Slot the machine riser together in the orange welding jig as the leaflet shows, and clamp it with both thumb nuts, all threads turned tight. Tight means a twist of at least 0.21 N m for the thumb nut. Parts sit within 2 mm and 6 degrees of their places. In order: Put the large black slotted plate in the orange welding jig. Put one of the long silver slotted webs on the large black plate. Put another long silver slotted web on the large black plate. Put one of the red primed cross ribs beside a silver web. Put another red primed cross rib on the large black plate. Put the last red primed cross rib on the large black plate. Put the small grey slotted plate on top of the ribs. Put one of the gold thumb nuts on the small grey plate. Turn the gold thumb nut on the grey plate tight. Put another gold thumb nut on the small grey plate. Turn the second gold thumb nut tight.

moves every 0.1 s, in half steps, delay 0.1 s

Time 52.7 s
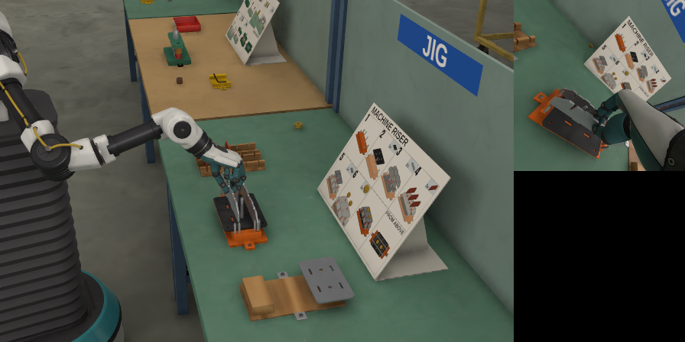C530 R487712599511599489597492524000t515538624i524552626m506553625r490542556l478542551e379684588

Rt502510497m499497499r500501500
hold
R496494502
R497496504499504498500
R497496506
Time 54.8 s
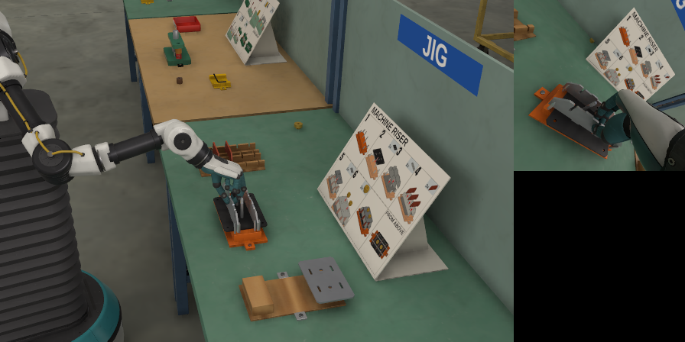C530 R486720599512598488597490521000t515538624i523552625m506553625r490543556l478542551e378688590

R498506501
R499506503
hold
hold
R496494502
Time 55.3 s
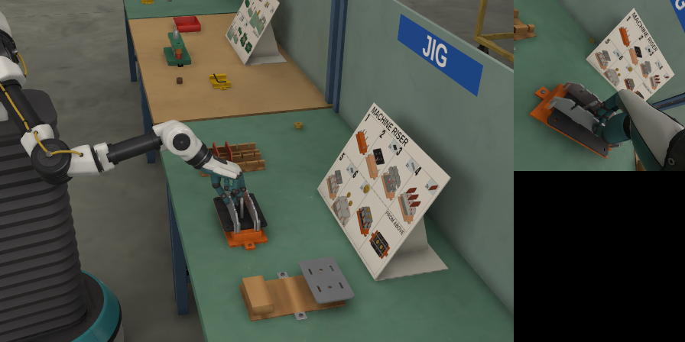C530 R487720599513598488597490522000t515539624i523552625m506554625r490543556l478542551e378688591

R496484502
R498482501
hold
R496490502
hold
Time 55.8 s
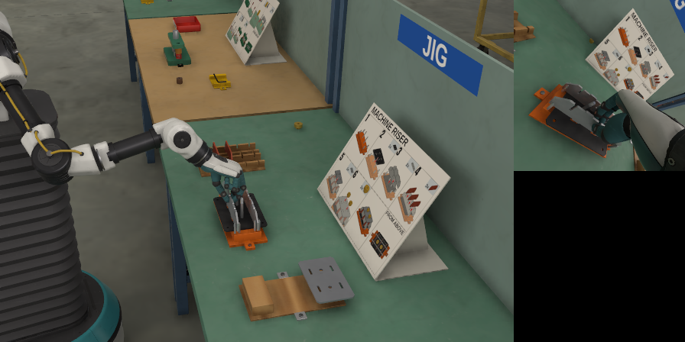C530 R486719599512599488597491521000t515539624i523552625m506554625r490543556l478542551e378687590

hold
R496498502
R498502501
R501504502
R503502501
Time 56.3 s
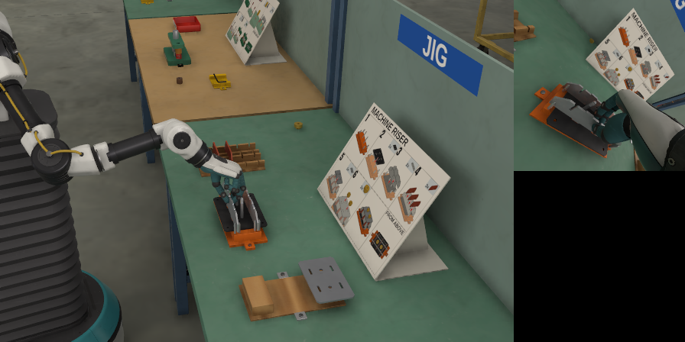C530 R487719599512599488597491521000t515539624i523552625m506554625r490543556l478542551e378687590

R495500503
R489502504
R492504502
R498506501
hold
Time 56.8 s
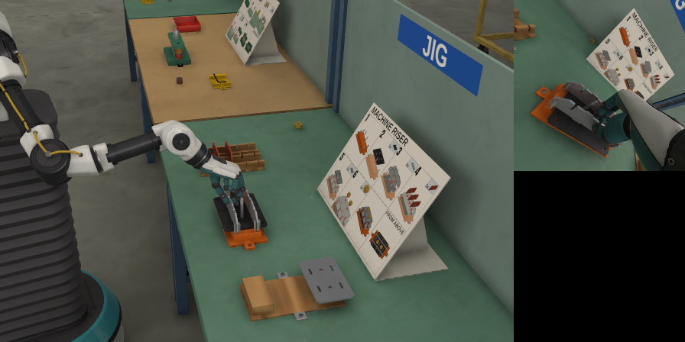C530 R486720599513598488597490521000t515539624i523552625m506554625r490543556l478542551e378688590

R498506501
hold
R496506502501500502500
hold
R496500502
R496488502
R498482501
